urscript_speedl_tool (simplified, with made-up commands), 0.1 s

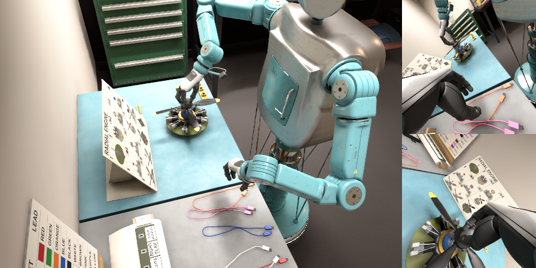R -42 816 972, -9 100 4, -82 -5 -57, 12, tips 15 32 124, 21 56 124, 3 63 126. L 136 848 592, 0 100 0, 53 0 -85, 40, tips 15 -19 124, 21 -74 126, 4 -74 125. Base. Camera 962, 1 72 69, 100 -2 0

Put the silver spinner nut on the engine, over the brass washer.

right: speedl(in_tool([-0.001, 0.016, 0.001, 0.18, -0.11, 2.25]), a=5)
right: rq_move(254)
right: set_thumb([0.000, 0.000, 0.000])
right: set_index([0.000, 0.000, 0.000])
right: set_middle([0.000, 0.000, 0.000])
left: speedl(in_tool([0.000, 0.000, 0.000, 0.00, 0.00, 0.00]), a=5)
left: rq_move(149)
left: set_thumb([0.000, 0.000, 0.000])
left: set_index([0.000, 0.000, 0.000])
left: set_middle([0.000, 0.000, 0.000])
set_base([0.000, 0.000, 0.00])
